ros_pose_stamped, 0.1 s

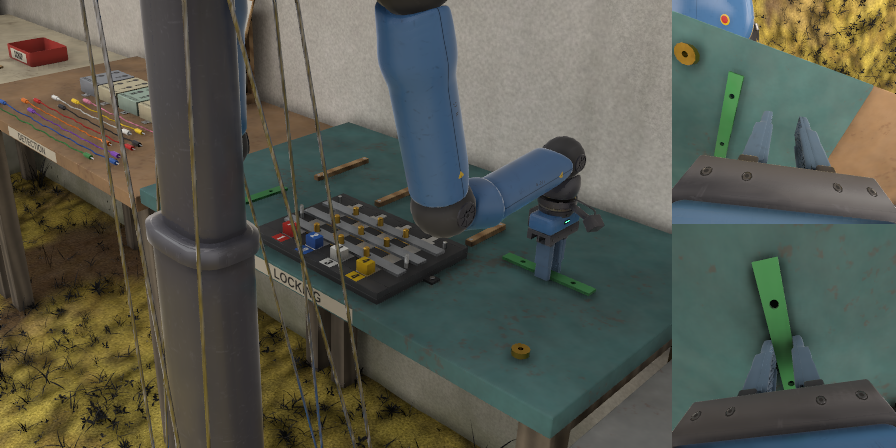R 488 -221 15, -1 0 -100, -100 0 1, 24. L 222 521 90, -1 0 -100, -14 99 0, 31. Base. Camera -710 -920 769, 61 65 -44, 73 -68 0
right_pose: {position: {x: 0.4882, y: -0.2208, z: 0.0154}, orientation: {x: 0.708, y: -0.706, z: -0.001, w: 0.004}}
right_gripper: {position: 0.0236}
left_pose: {position: {x: 0.2217, y: 0.5208, z: 0.0895}, orientation: {x: 0.071, y: -0.997, z: 0.001, w: 0.003}}
left_gripper: {position: 0.0309}
base: {forward: 0.0000, left: 0.0000, turn_left: 0.000}

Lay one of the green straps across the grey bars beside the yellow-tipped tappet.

right_pose: {position: {x: 0.4874, y: -0.2198, z: 0.0411}, orientation: {x: 0.711, y: -0.703, z: -0.004, w: 0.000}}
right_gripper: {position: 0.0000}
left_pose: {position: {x: 0.2215, y: 0.5208, z: 0.0897}, orientation: {x: 0.071, y: -0.997, z: 0.001, w: 0.003}}
base: {forward: 0.0000, left: -0.0002, turn_left: 0.000}
